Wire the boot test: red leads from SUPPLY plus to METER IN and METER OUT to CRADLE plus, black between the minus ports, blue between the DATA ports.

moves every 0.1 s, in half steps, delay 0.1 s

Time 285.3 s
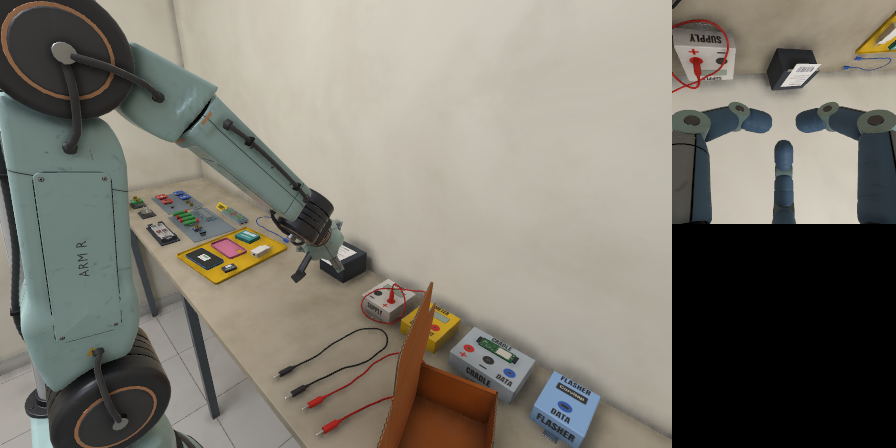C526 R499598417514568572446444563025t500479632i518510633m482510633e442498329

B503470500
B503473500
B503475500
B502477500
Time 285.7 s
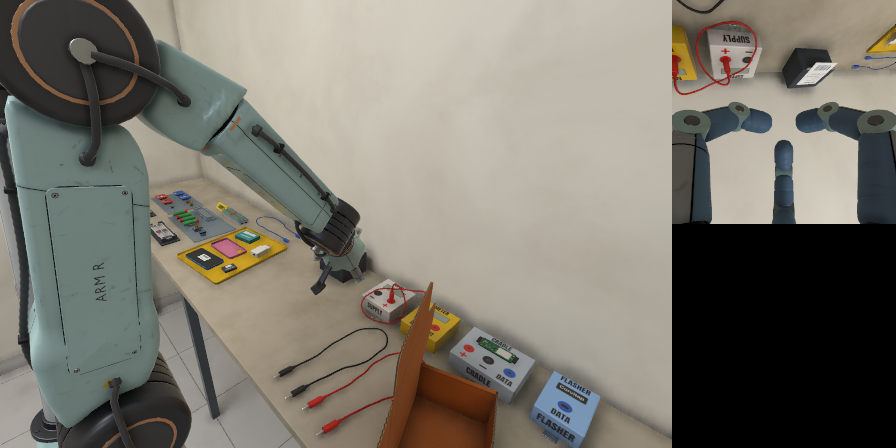C526 R509598408514568572446444563025t500479632i518510633m482510633e452498320

B502479500
B502481500
B502484500
B501488500
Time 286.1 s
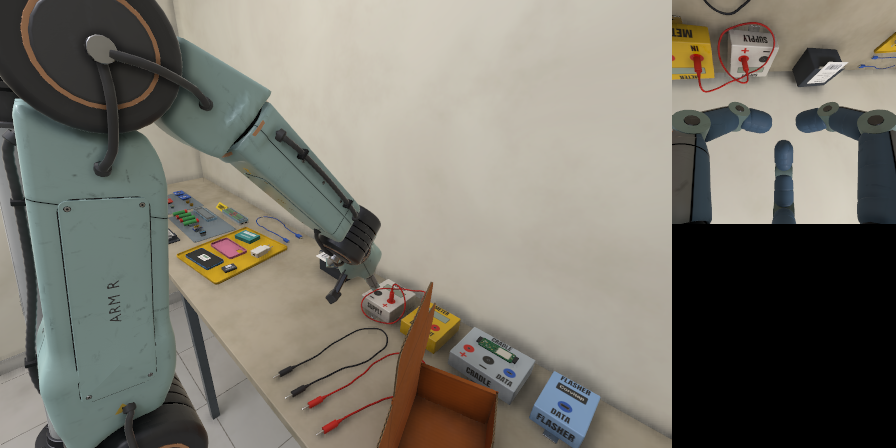C526 R516598401514568572446444563025t500479632i518510633m482510633e459498314

B501491500
B500494500
B500496500
hold
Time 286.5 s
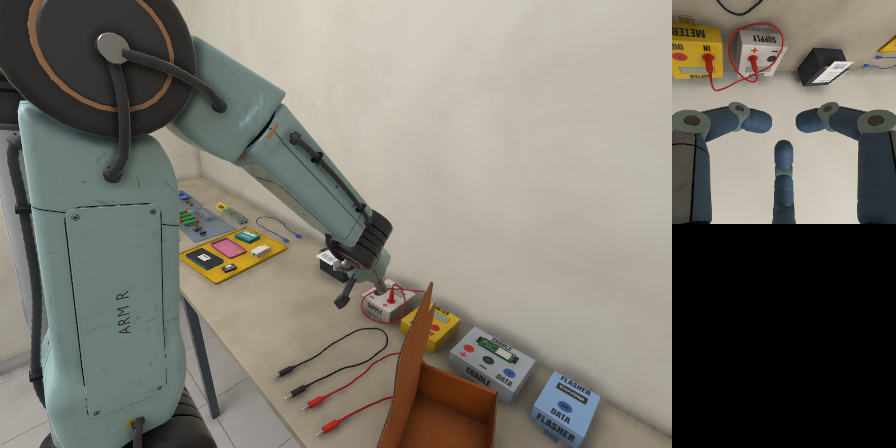C526 R519598398514568572446444563025t500479632i518510633m482510633e462498311

hold
hold
R496510494494494502500
R493522487488488503500
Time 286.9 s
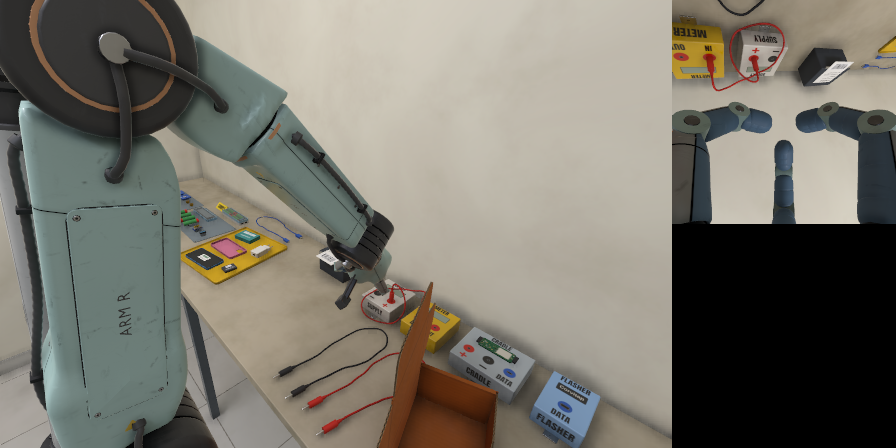C526 R520598398514568572446444563025t500479632i518510633m482510633e462498311

R490532481482480505500
R486540475477476508500
R483544469475474510500
R485544469473476510500
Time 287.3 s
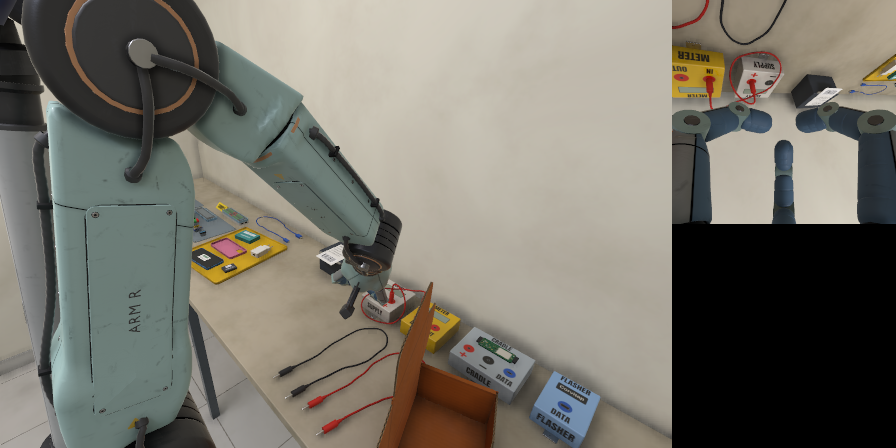C526 R517604394502577563440450563025t500479632i518510633m482510633e466499314

R485544469471476510500
R484544471471476508500
R484544471471476508500
R482546471471476508500
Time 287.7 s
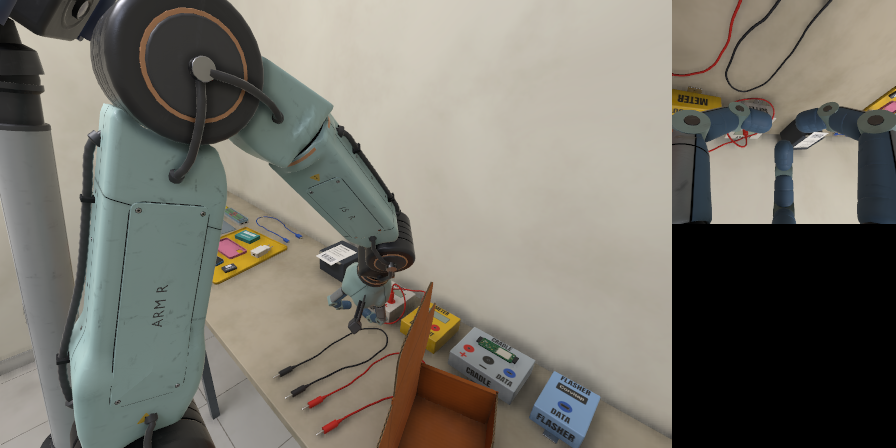C526 R513614387486588545432458561025t500479632i518510633m482510633e472501319

R484544473471478508500
R484544473471478508500
R484544473471478508500
R484542473471478508500
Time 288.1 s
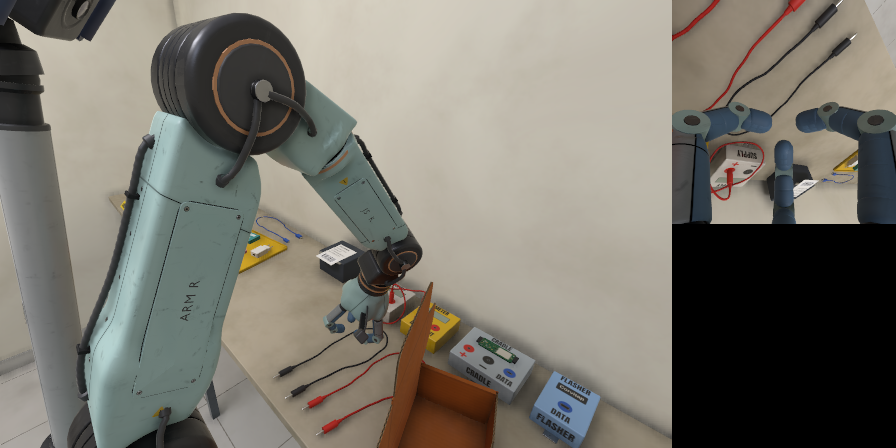C526 R509624380474594521424467557025t500479632i518510633m482510633e480505327

R484542475468478507500
R484540477468478505500
R484538477472480504500
R488532481476484504500
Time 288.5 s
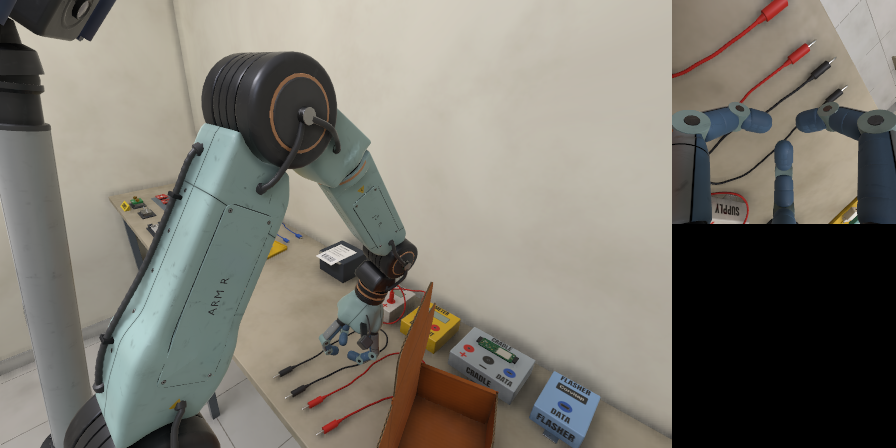C526 R506634373468595494417475550025t500479632i518510633m482510633e486511336

R491522487482488503500
R493516491488492503500
hold
R498502498498498500500
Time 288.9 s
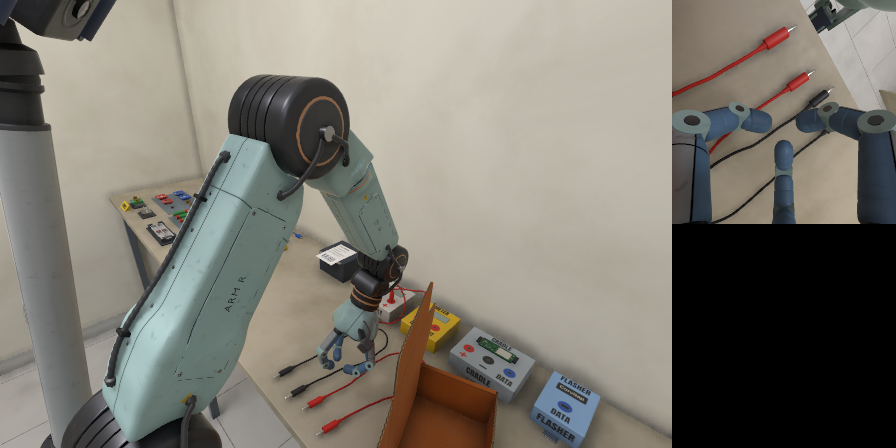C526 R504639370467592477413480545025t500479632i518510633m482510633e489515342

R500500500
hold
R498502498
R489512491500502500500
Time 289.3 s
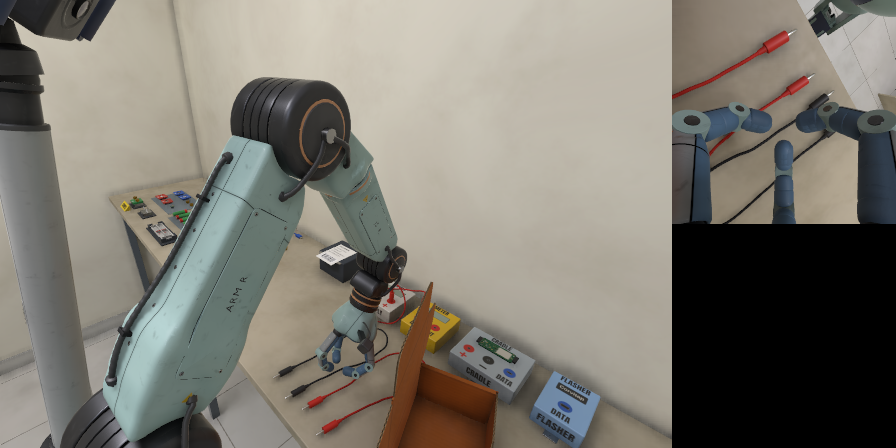C526 R504639369467591476413480545025t500479632i518510633m482510633e490516343

R481526484502504500500
R476534476502504500500
R474536474500504500500
R478536478500504500500
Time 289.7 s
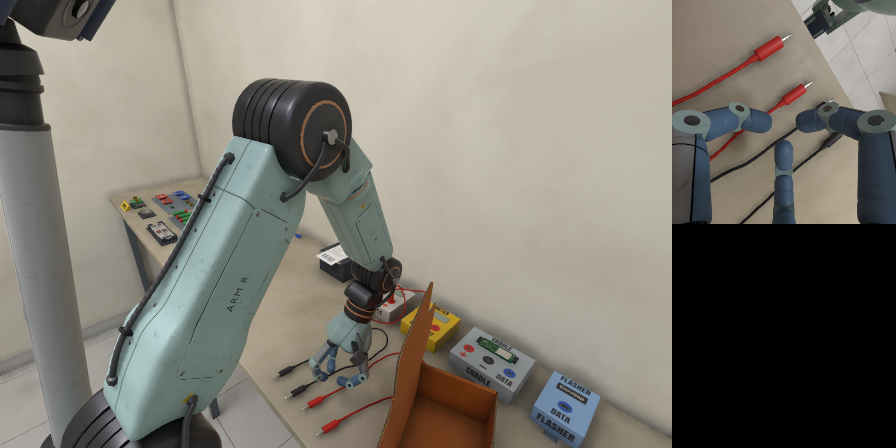C526 R500644366466592478414480546025t500479632i518510633m482510633e490516343

R483536483500504500500
R491530491
R498522498
R500512500
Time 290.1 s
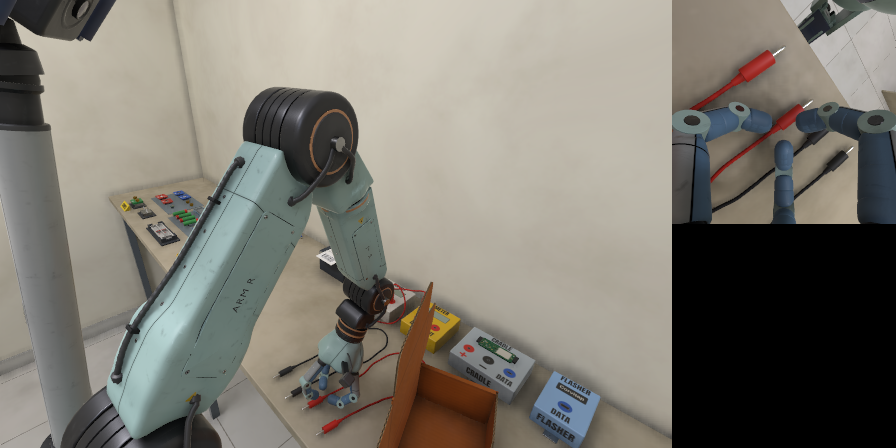C526 R496652362466591479415479548025t500479632i518510633m482510633e492518345

R500504500
hold
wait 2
R498504502
R494508504
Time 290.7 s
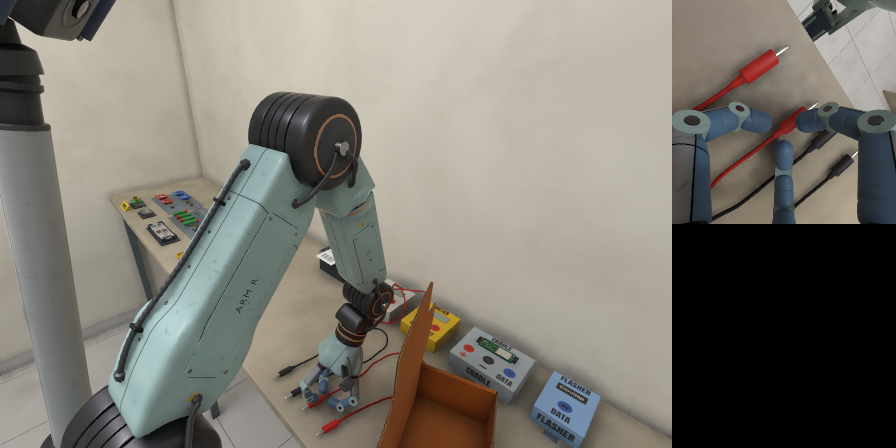C526 R496653362466591479415479548025t500479632i518510633m482510633e493519346

R494508504498500500500
R494508504
R496510504
R496510504
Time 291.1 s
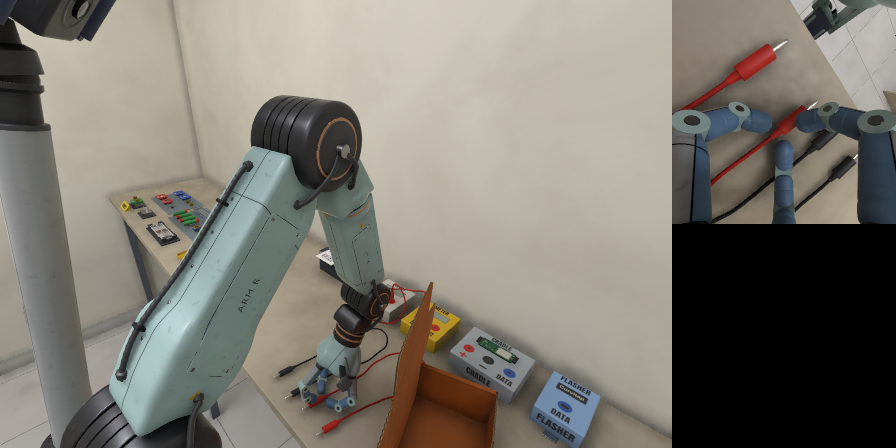C526 R495655363466591478415480549025t500479632i518510633m482510633e493521348

R502498498
R502498498
hold
hold
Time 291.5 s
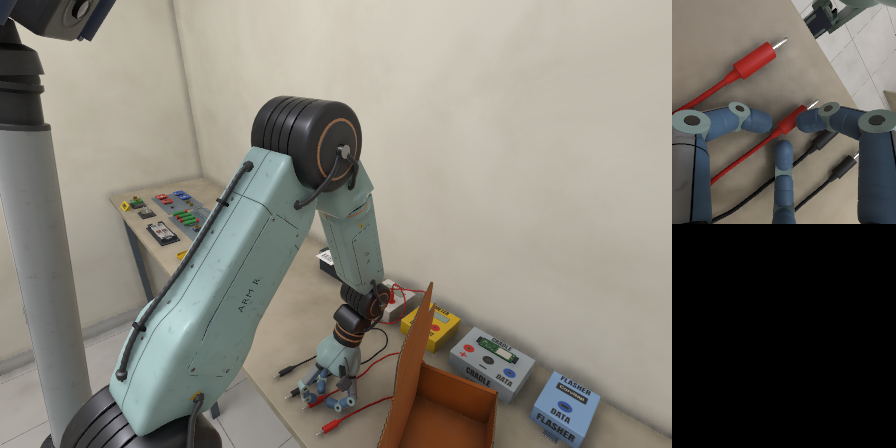C526 R495655363466591478415480549025t500480632i518510633m482510632e493521348

hold
hold
R502502498t500501500i499500500m501500500
R502504498502502500500t500503499i496498498m504498498
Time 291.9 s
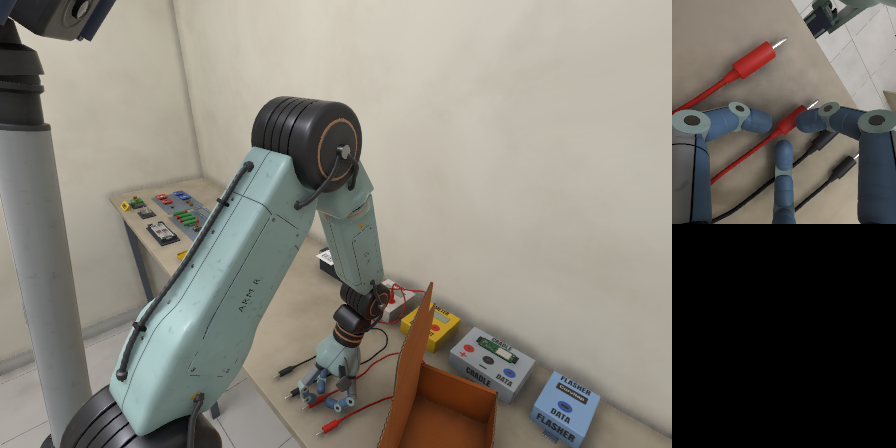C526 R495655364466591478415480549025t500480632i518510633m482510632e493521348

R500506498t500505497i493496496m506497496
R500506500t500503499i495497498m504498498
R500506500t500503499i495497498m504498498
R500506500t500501500i498499501m501499500
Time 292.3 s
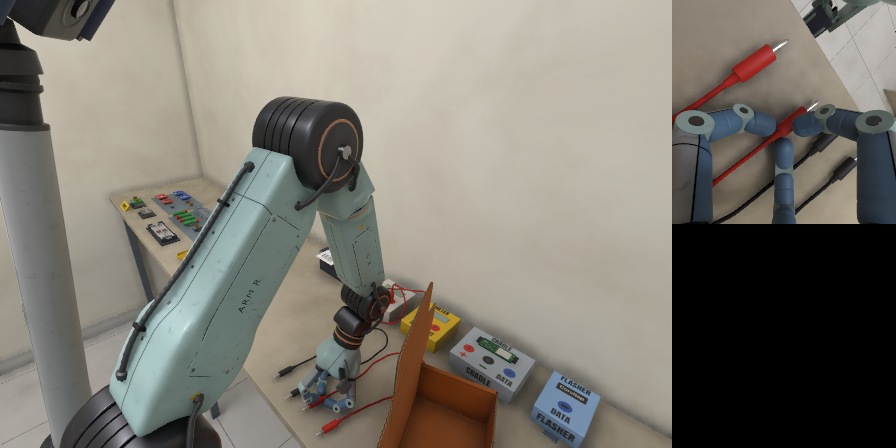C526 R495656363465591479415479549017t500483631i515508629m486508630e494521348

R500508500t500503499i497498500m503498499
Rt500503499i497498501
Rm503498499
Rt500502500i498499503m503498499
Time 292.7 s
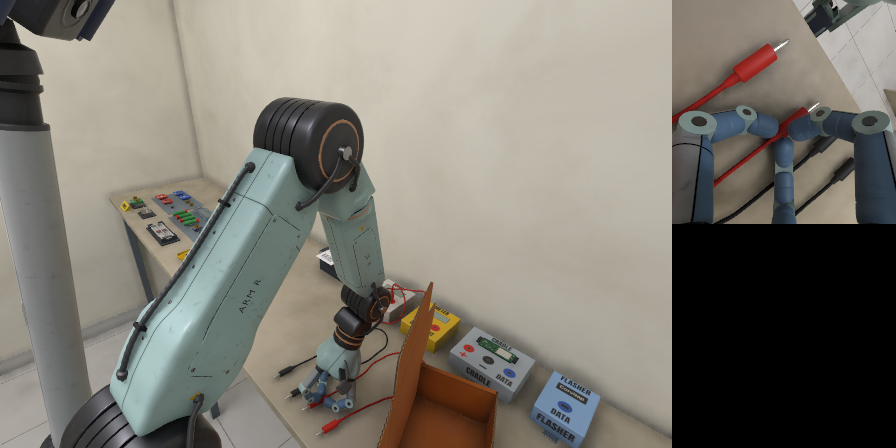C526 R495656363465591479415479549010t500486630i511506626m489507629e494521348

Rt500502500i498499503m503498499
R500506500
Rt500503499i499500504m504498498
Rm504497498
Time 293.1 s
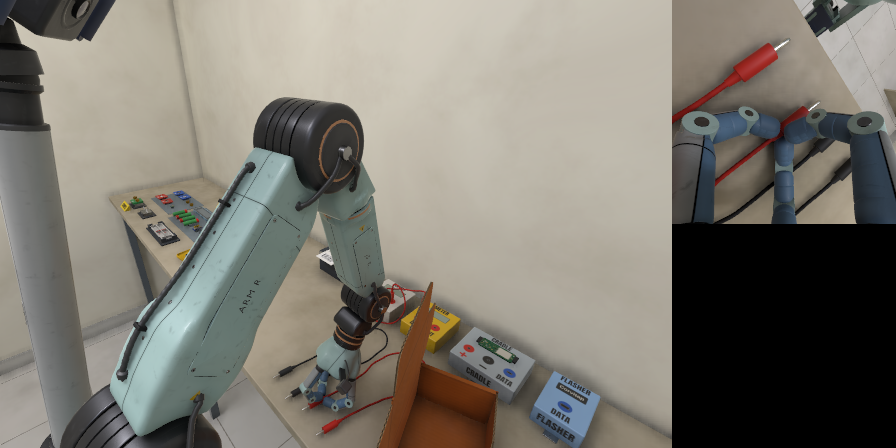C526 R495656363465591479415479549007t500487630i508504625m490506630e494521348

Rt500503498
Rt500504498i501501505m504497497
Ri502501506m504497497
hold
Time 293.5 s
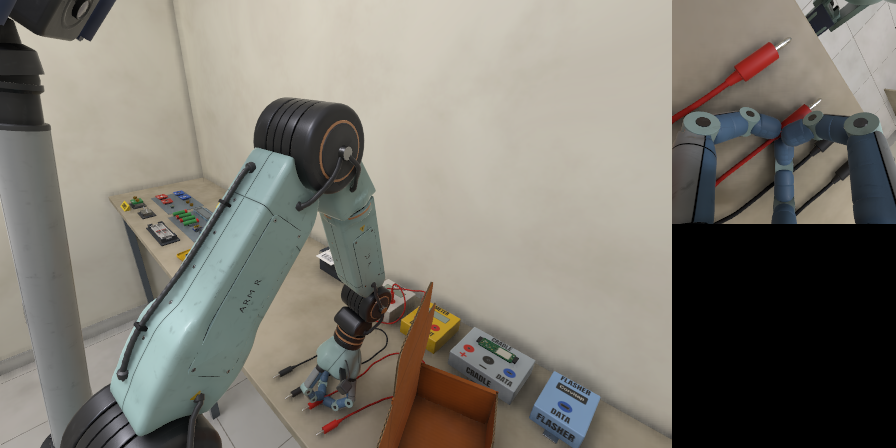C526 R495656363465591479415479549004t500488630i506503624m490506630e494521348

Rt500504498m505496497
R498504500i501501506
R498500500m505496496
R498498498t500504498i500500505m505495496
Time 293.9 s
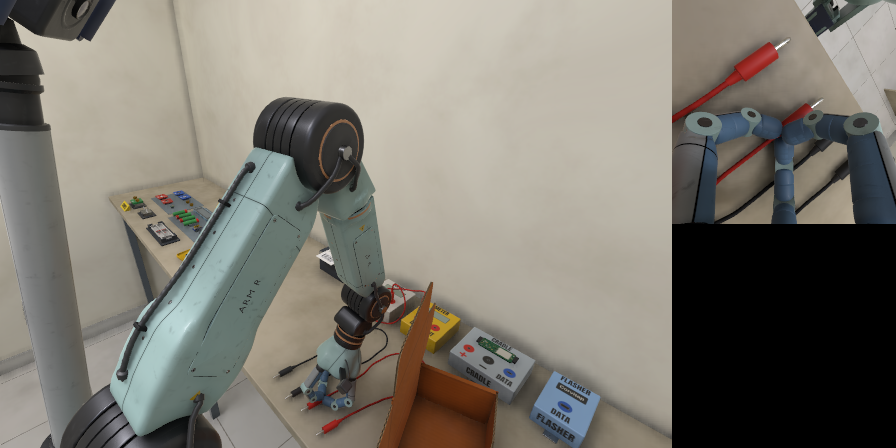C526 R495656363465591479415479549003t500489631i506503626m491505631e494521348

R498498498t500505497m506495495
R500496500t500506496i500500503
R500494500
R500494500t500507496i499499502m507495494
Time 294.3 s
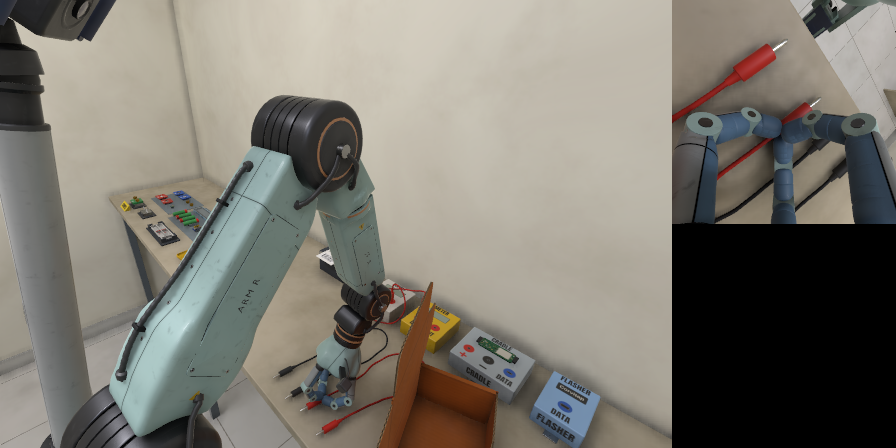C526 R495655363465591479415479549003t500489632i506503628m491505631e494520348

R500492500t500505497i497498500m507497496
R500490500
R500490500
R500488500t500506497i497498498m507496495
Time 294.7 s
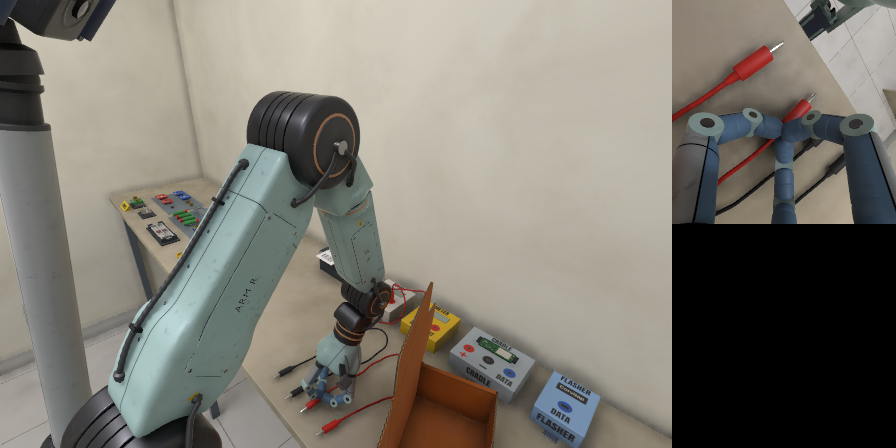C526 R495653363465591479415479549001t500490632i505503629m491505632e493519347

R500486500
R500482500
R500476500
R500472502
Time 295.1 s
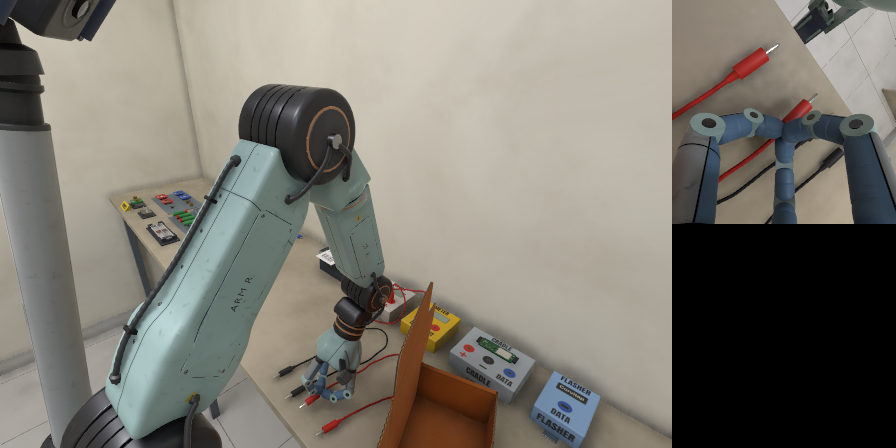C526 R495649363466591479415480549001t500491632i505503629m491506632e491517345

R500470500
R500476500
hold
hold
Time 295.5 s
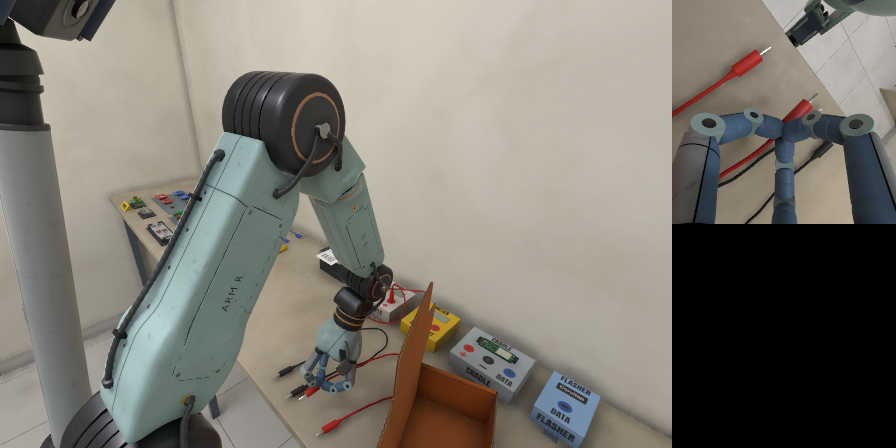C526 R495644363466592479415480549001t500491632i505503629m491506632e488514341

R502478500502498498500
R506450498504496496500
R505422492505494494500
R507402489507494493500
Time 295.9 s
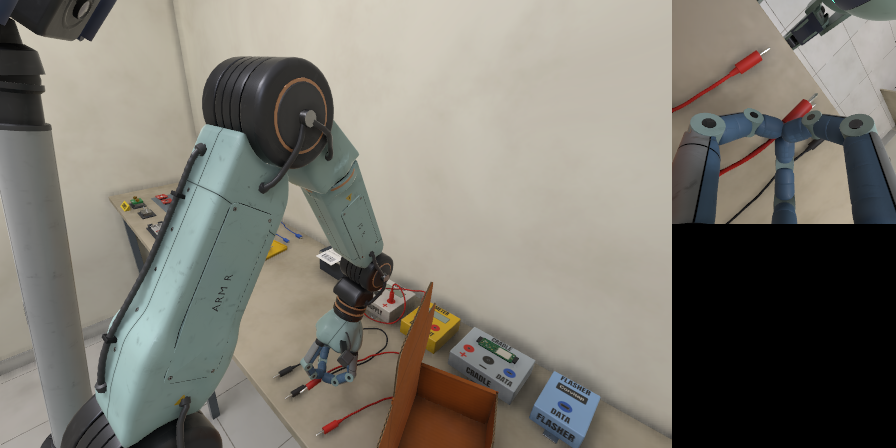C526 R496637363468593480414481547001t500491632i505503629m491506632e485511337

R507392487509494491500
R507390487509494489500
R507390487509494489500
R507390489511494489500
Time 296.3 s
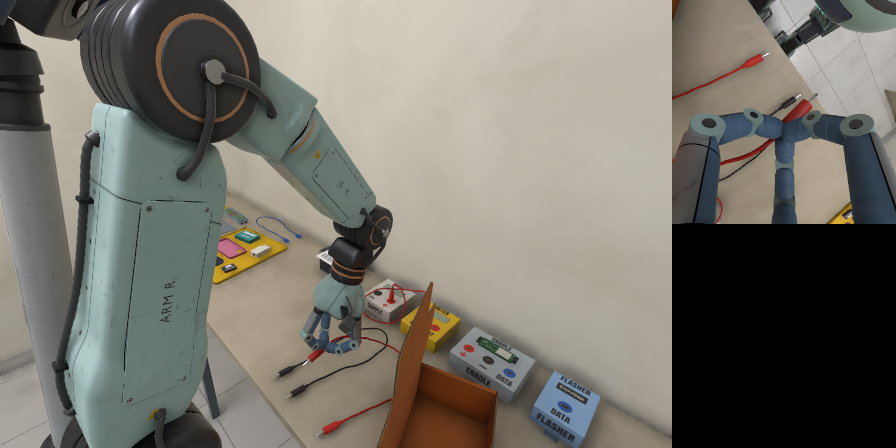C526 R497616360475596485411484543001t500491632i505503629m491506632e470501320

R505390490511494489500
R505392492511494489500
R505390494511496487500
R503392494511496487500
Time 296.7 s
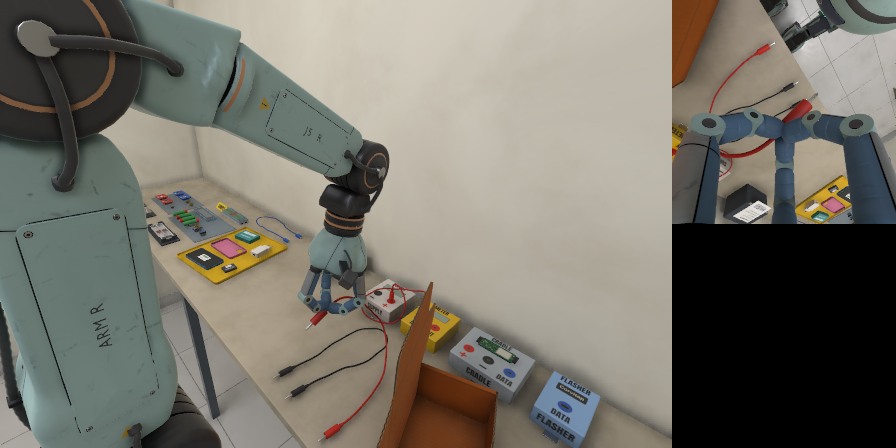C526 R499589358486599494408489537001t500491632i505503629m491506632e456497304

R503392494513494485500
R505394494513494485500
R503394494513496485500
R503392494515496483500
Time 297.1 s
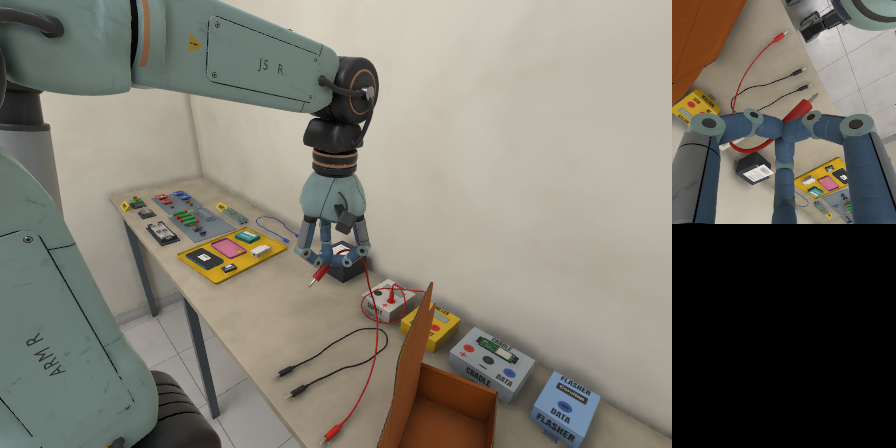C526 R500565356498600503406497533001t500491632i505503629m491506632e445498292

R503392492515496483500
R503392492515496483500
R503394494514494481500
R504394496514494481500
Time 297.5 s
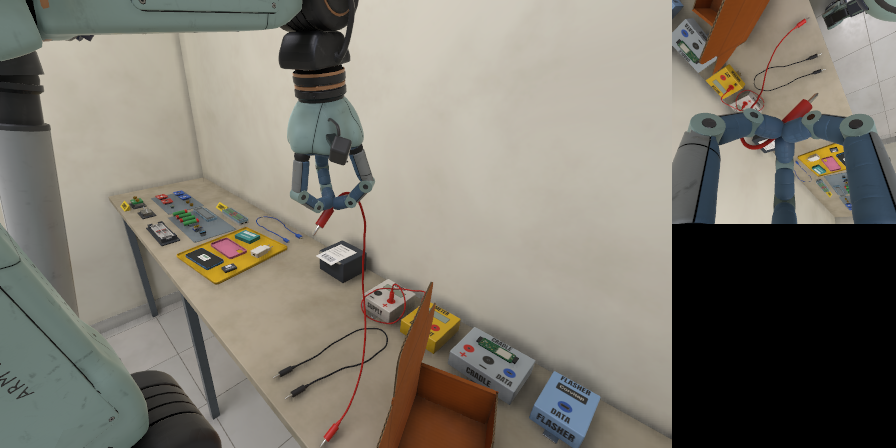C526 R501541355511598515405507531001t500491632i505503629m491506632e439500284

R503392494514496481500
R502398496516494481500
R497412512519488482500
R490432529521482484500
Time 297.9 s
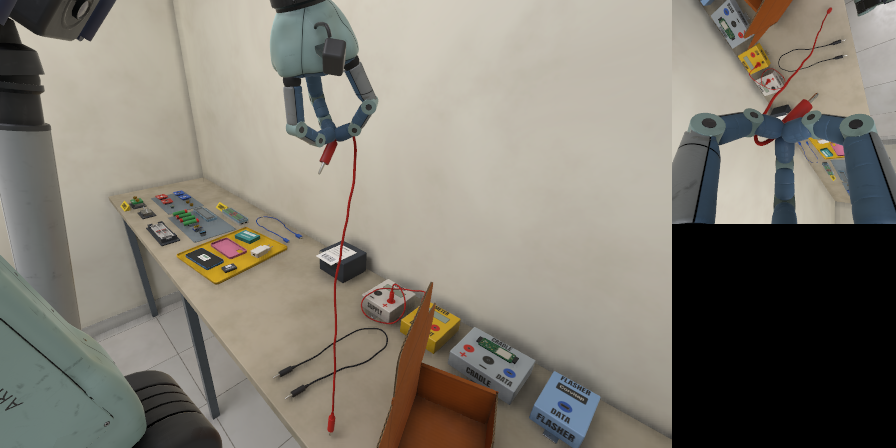C526 R501518354525593527405517527001t500491632i505503629m491506632e437501281

R484464551523476490500
R477492568524472494500
R472504579522470496500
R471506583522470496500
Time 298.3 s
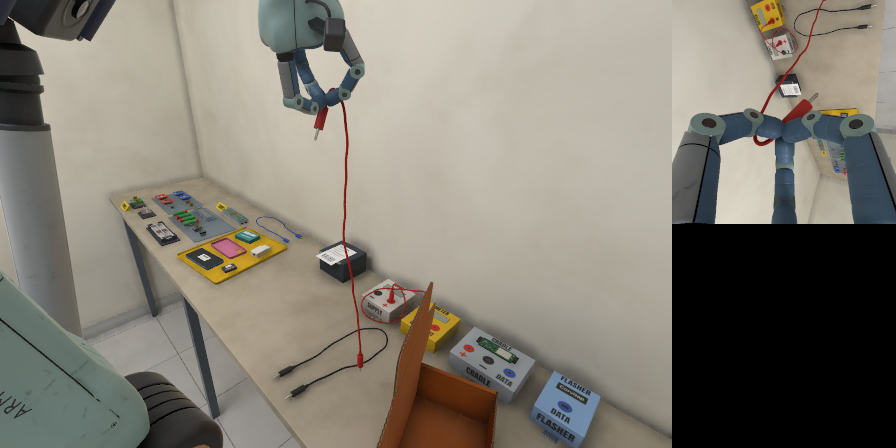C526 R498511367524585546403521512001t500491632i505503629m491506632e440501277

R471506587522470496500
R469506591524470494500
R468510595524470494500
R468514595522470494500
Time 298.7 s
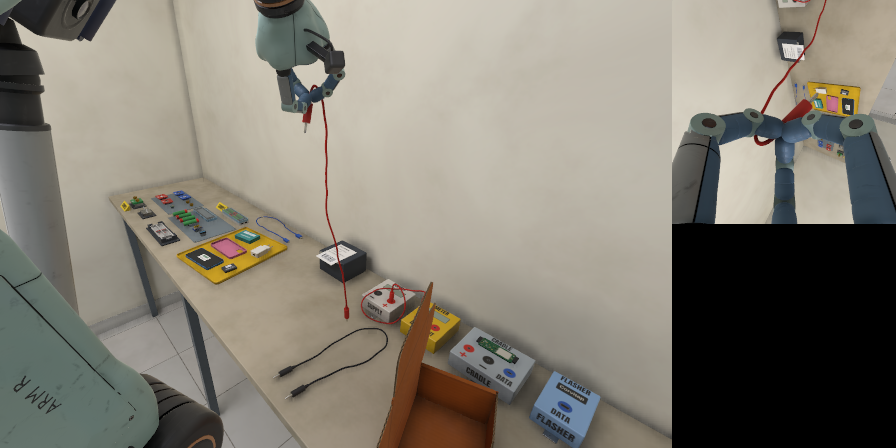C526 R491512386515576564403525494001t500491632i505503629m491506632e447501277

R468520599523470492500
R468528599523472490500
R473538592521478488500
R485550582517486487500
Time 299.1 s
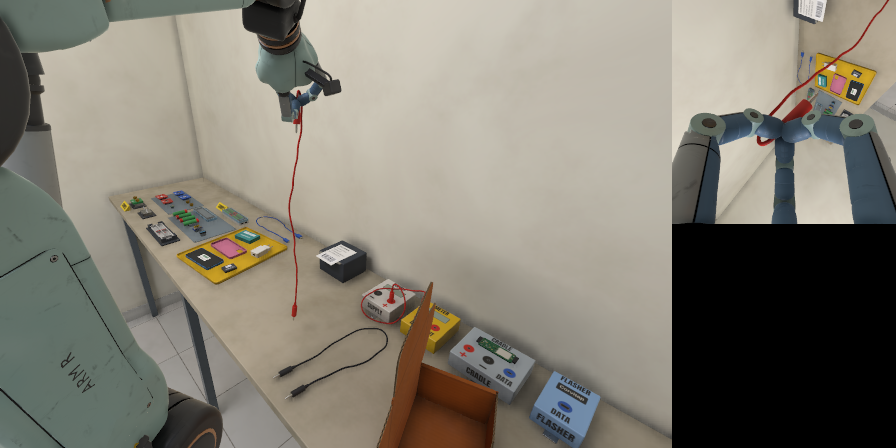C526 R484516408505564577409534478001t500491632i505503629m491506632e453499282

R514562549505506492500
R543570516496526498500
R558572497492536501500
R562574493490536501500
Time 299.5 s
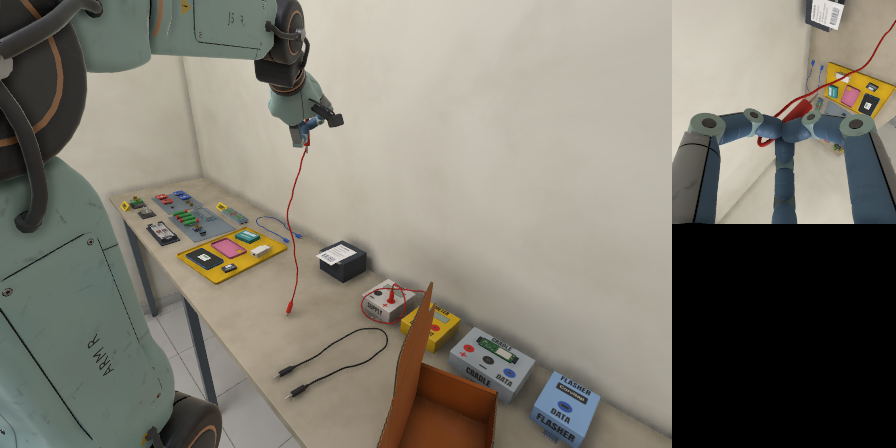C526 R490529417515562577409539486001t500491632i505503629m491506632e456498287

R564578493490536501500
R566578493490538499500
R569580490490538499500
R571582490492538499500
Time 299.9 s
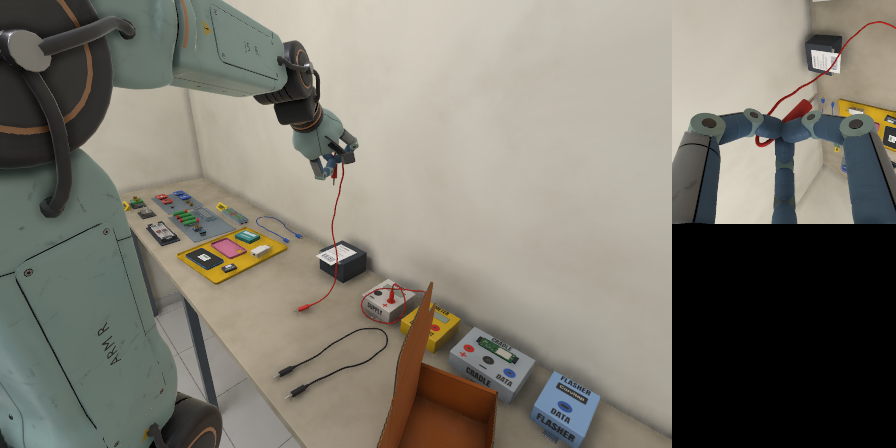C526 R504546415534567566408538509001t500491632i505503629m491506632e457498291

R571582490494538498500
R571582490494536498500
R573584490494536498500
R574582492494536498500
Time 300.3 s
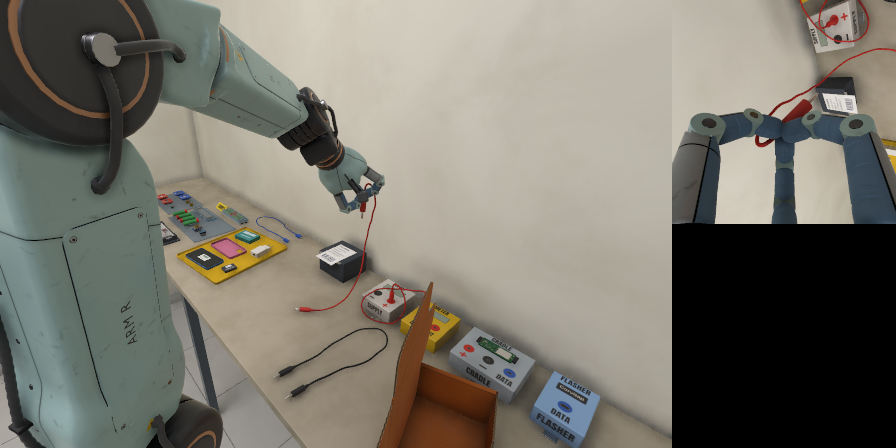C526 R520563413550570552413539531001t500491632i505503629m491506632e459497301

R574582492496534498500
R573584490498534496500
R573582490498534496500
R571580490498534496500
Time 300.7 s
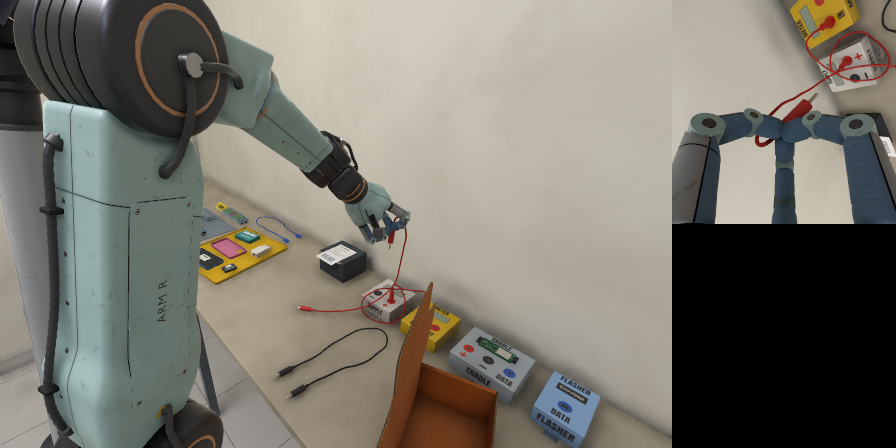C526 R536581411562570536424541551001t500491632i505503629m491506632e465499316

R573582490500534496500
R573584490502534494500
R571584488503532492500
R567586486505532492500
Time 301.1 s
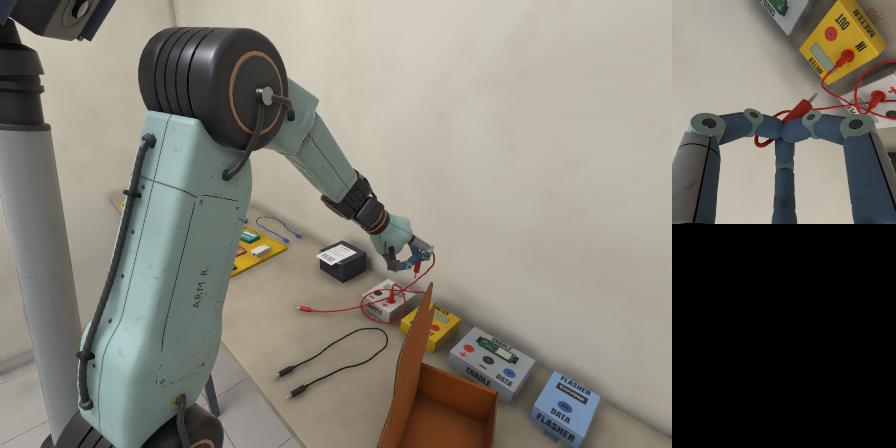C526 R552599408570568520440542568001t500491632i505503629m491506632e474505332

R559590487505534492500
R549594488507534489500
R534586495509532489500
R516570501507526489500
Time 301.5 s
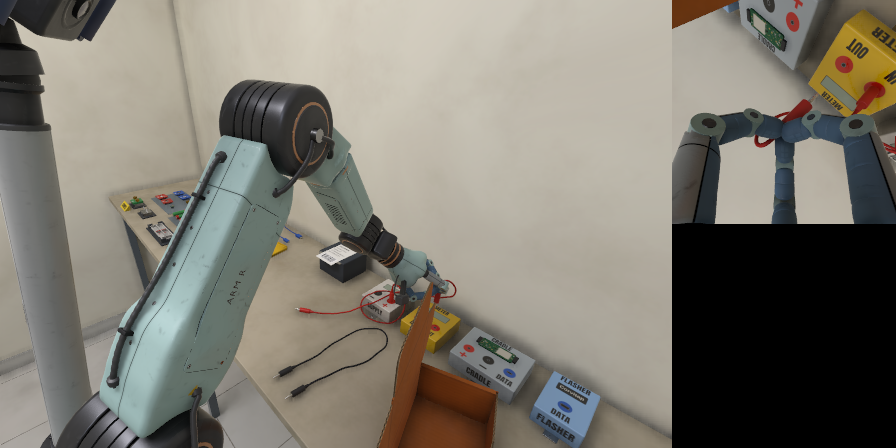C526 R565618406578563505461541583001t500491632i505503629m491506632e485517348

R504540502505514494500
R500514500
hold
hold
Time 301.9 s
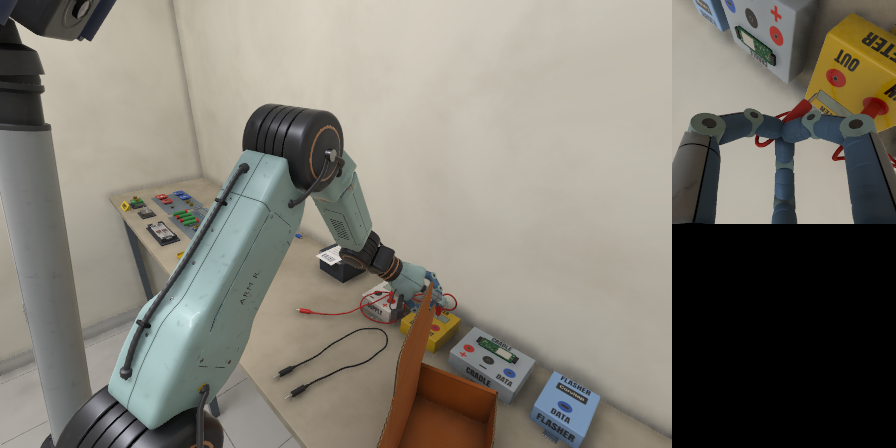C526 R566626406580560500471539587001t500491632i505503629m491506632e489524356

R500512502500506498500
R500522502502510496500
R500518500
R500506500
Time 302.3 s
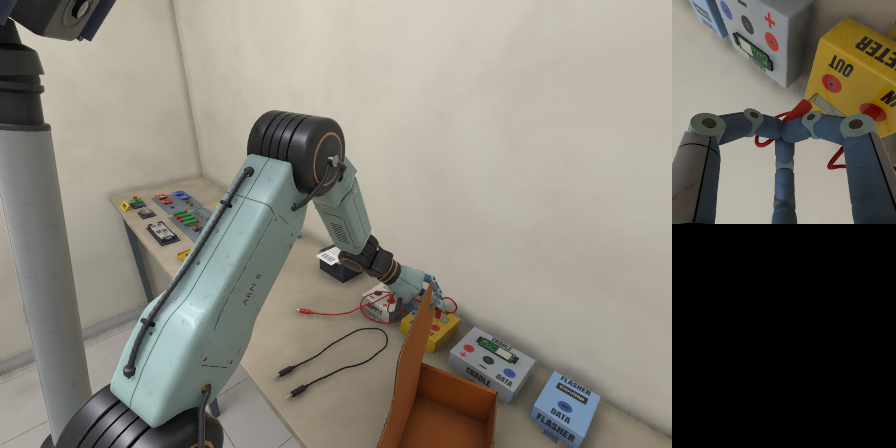C526 R566628406581558497475539589001t500491632i505503629m491506632e489526358

hold
hold
R500506502500500502500
R500510502500500506500
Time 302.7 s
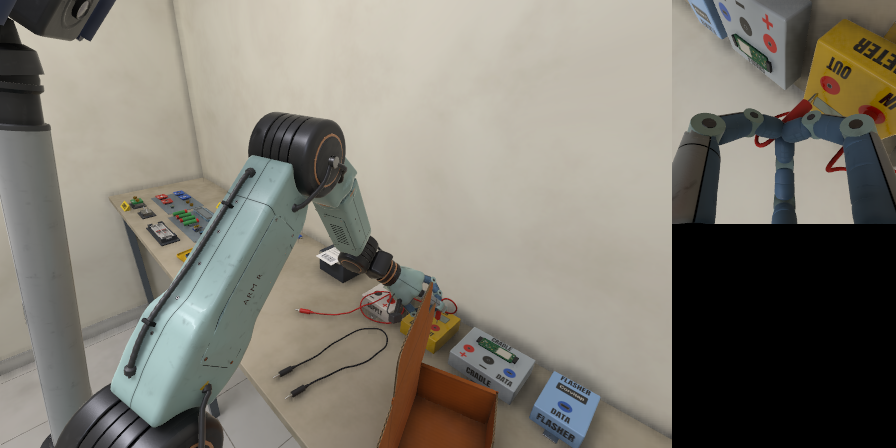C526 R566629406581559497475539589001t500491632i505503629m491506632e489527359

R500512502501500508500
R500510502500500506500
R500506502
hold
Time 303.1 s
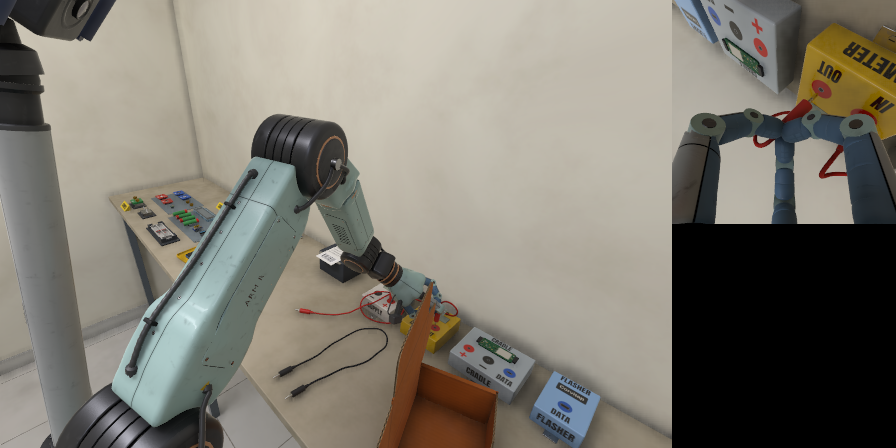C526 R566631407578562497473538589001t500491632i505503629m491506632e490527359

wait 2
R496502496
R494506495
R498506498
R502506502
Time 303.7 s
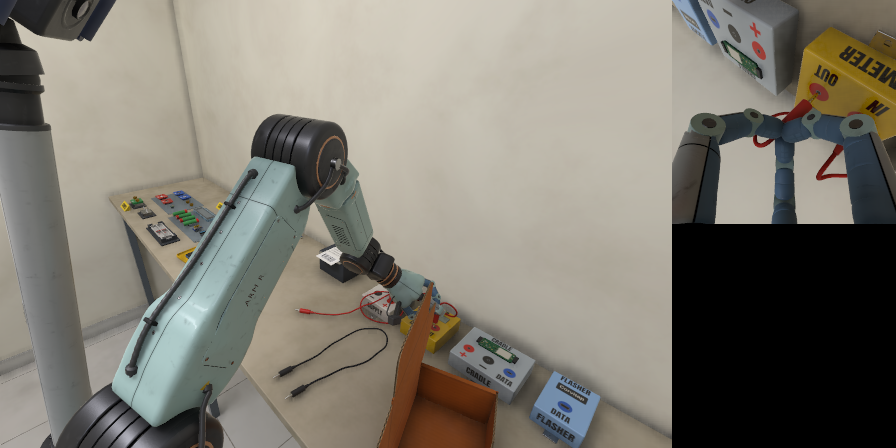C526 R565632406578562497473538589001t500491632i505503629m491506632e490527359

R504506504
R506506503
R504506502
R500508500i496497498m508495494
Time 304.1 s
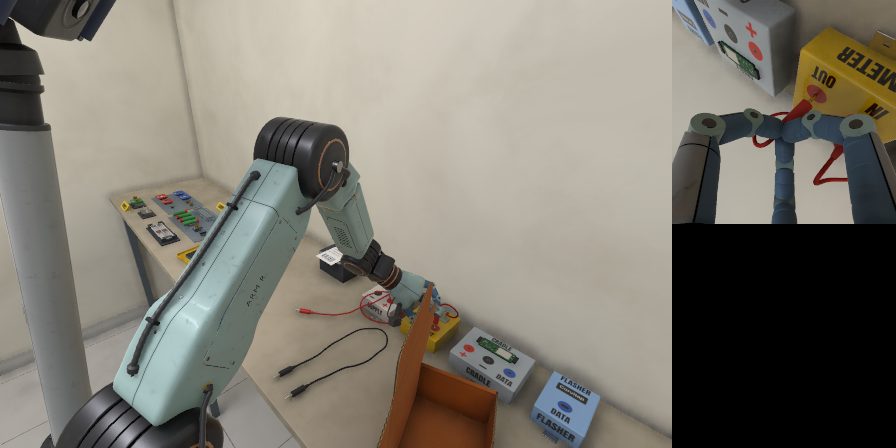C526 R566633407578562497473538589001t500491632i505503629m491506632e491529360

R498510498
R502500500
hold
Rt500506496
